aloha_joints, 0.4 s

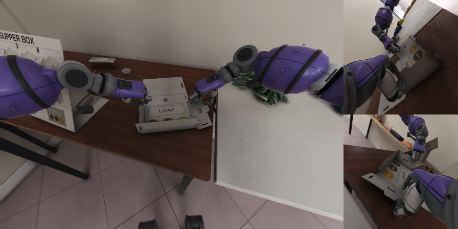R joints 116 52 -89 86 127 -63 -70, 535 -155 823, 0 14 -99, -3 99 14, 18, tips 17 24 106, 17 70 107, 6 43 74, -10 40 66. L joints 124 55 -98 110 100 -33 -43, 535 79 850, 34 -14 -93, -7 98 -17, 0, tips 17 -34 107, 20 -48 105, 6 -45 63, -10 -44 55. Torso joints 298. Base. Head -5 50. Camera 196 -7 1175, 64 -6 -77, -9 -100 0
[2.159, 0.954, -1.704, 1.927, 1.750, -0.582, -0.744, 0.00, 0.017, -0.034, 0.107, 0.020, -0.048, 0.105, 0.006, -0.045, 0.063, -0.010, -0.044, 0.055, 2.023, 0.906, -1.547, 1.496, 2.218, -1.106, -1.229, 0.18, 0.017, 0.024, 0.106, 0.017, 0.070, 0.107, 0.006, 0.043, 0.074, -0.010, 0.040, 0.066, 0.298, 0.000, 0.000, 0.000, -0.088, 0.872]

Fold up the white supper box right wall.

[2.152, 0.952, -1.706, 1.923, 1.752, -0.579, -0.751, 0.00, 0.021, -0.043, 0.102, 0.022, -0.038, 0.097, 0.006, -0.045, 0.063, -0.010, -0.044, 0.055, 2.041, 0.897, -1.540, 1.512, 2.212, -1.109, -1.192, 0.15, 0.017, 0.028, 0.105, 0.017, 0.070, 0.107, 0.006, 0.043, 0.074, -0.010, 0.040, 0.066, 0.298, 0.000, 0.000, 0.000, -0.088, 0.872]
